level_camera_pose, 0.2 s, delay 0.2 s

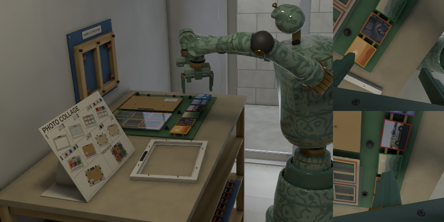R 77 599 2054, 1 100 -5, 99 0 11, 0. L 104 581 1838, -2 96 27, 100 0 7, 110. Base. Camera 791, -2 35 94, 100 6 0
R519650764501600495599500511000 L526645709498596527600500507110 B500500500

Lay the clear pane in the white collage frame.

R519650763500600495600500508000 L524650700499600506600501508110
